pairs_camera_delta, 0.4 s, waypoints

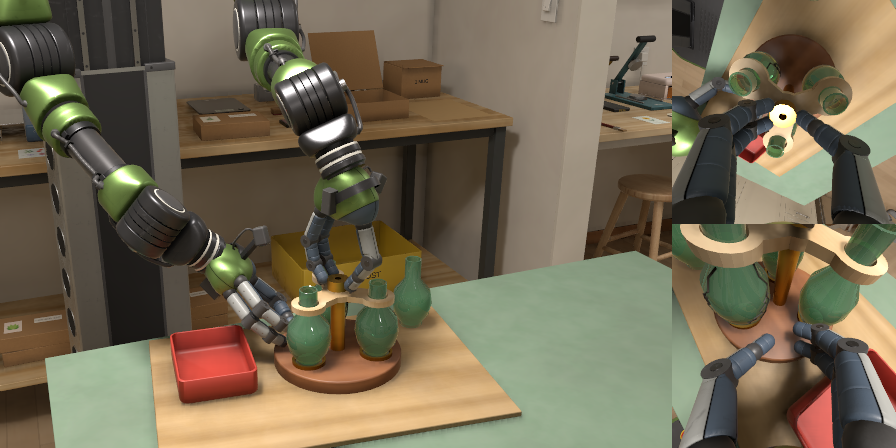R -69 145 1075, 71 69 -11, -24 9 -97, 20, tips 0 -19 146, 12 18 147, -12 18 146. L 4 69 1024, -8 91 41, 77 32 -56, 22, tips 0 21 145, 12 -19 146, -12 -18 146. Base. Camera 561, 1 -94 -35

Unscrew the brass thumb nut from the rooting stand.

R: position x=-2 y=+6 z=+3 rotation rx=-0.1 ry=-0.2 rz=+0.7 grip=+7 thumb thumb_x=+0 thumb_y=-6 thumb_z=+2 index index_x=+0 index_y=+0 index_z=+0 middle middle_x=+0 middle_y=+0 middle_z=+0 | L: position x=+1 y=+1 z=+0 rotation rx=+0.1 ry=-6.2 rz=-2.0 grip=-17 thumb thumb_x=+0 thumb_y=-16 thumb_z=-6 index index_x=+0 index_y=+12 index_z=-4 middle middle_x=+0 middle_y=+10 middle_z=-4 | base forward=+0 left=+0 turn_left=+0.0
